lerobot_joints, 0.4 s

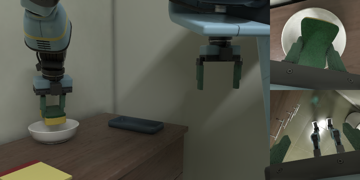R joints 107 8 -94 91 -88 87 -97, 430 31 185, -1 0 -100, 0 -100 0, 110. L joints -60 128 40 65 111 -48 25, 570 540 93, 22 8 -97, 34 -94 0, 46. Torso joints 483. Camera -284 439 290, 97 -20 -15, -20 -98 0
{"right_j1.pos": 107.3, "right_j2.pos": 8.3, "right_j3.pos": -93.7, "right_j4.pos": 91.3, "right_j5.pos": -87.7, "right_j6.pos": 86.5, "right_j7.pos": -97.1, "right_grip.pos": 100, "left_j1.pos": -59.9, "left_j2.pos": 127.9, "left_j3.pos": 39.6, "left_j4.pos": 64.9, "left_j5.pos": 110.9, "left_j6.pos": -47.8, "left_j7.pos": 25.0, "left_grip.pos": 42, "t1.pos": 482.7}

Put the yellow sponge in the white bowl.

{"right_j1.pos": 107.3, "right_j2.pos": 8.3, "right_j3.pos": -93.7, "right_j4.pos": 91.3, "right_j5.pos": -87.7, "right_j6.pos": 86.5, "right_j7.pos": -97.1, "right_grip.pos": 100, "left_j1.pos": -59.8, "left_j2.pos": 127.9, "left_j3.pos": 39.5, "left_j4.pos": 65.0, "left_j5.pos": 110.7, "left_j6.pos": -47.7, "left_j7.pos": 25.3, "left_grip.pos": 40, "t1.pos": 482.7}
